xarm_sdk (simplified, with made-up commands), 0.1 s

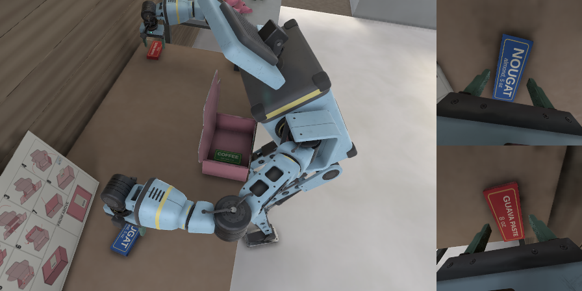R 533 -652 822, -4 -20 -98, 97 -25 1, 81. L 626 355 820, -1 1 -100, -86 50 1, 80. Base. Camera 472 824 1762, -14 -63 -77, -99 14 6
right.set_servo_cartesian([532.9, -652.3, 822.4, 179.7, 11.7, 75.7])
right.set_gripper_position(629)
left.set_servo_cartesian([626.4, 355.5, 820.0, 179.5, 0.1, -120.2])
left.set_gripper_position(616)
base.move(0.0, 0.0, 0.0)

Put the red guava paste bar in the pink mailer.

right.set_servo_cartesian([531.8, -654.2, 801.4, 179.6, 11.7, 75.7])
left.set_servo_cartesian([626.4, 355.5, 800.0, 179.6, 0.1, -120.2])
base.move(-0.2, 0.0, 0.0)
